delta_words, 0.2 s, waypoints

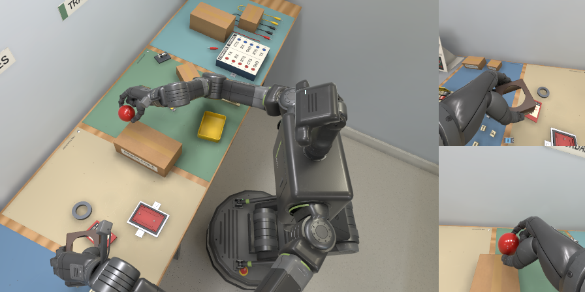R -206 885 631, -45 87 -21, -67 -18 72, 33, tips 15 14 124, 15 80 125, 6 45 63, -10 42 56, -22 42 51. L -241 842 172, -8 87 50, 99 -1 16, 72, tips 16 -5 124, 21 -92 126, 4 -92 125, -12 -92 121, -27 -89 109. Base. Camera 1041, 10 86 50, 99 -12 0

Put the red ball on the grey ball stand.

R right 3 up 2 away 1 ccw 1 close 15t502523496i502477496m500500500r500500500l500500500 L right 3 up 2 tipleft 1 close 15t502442482i499533497m500520498r500509500l500498500 B508502515
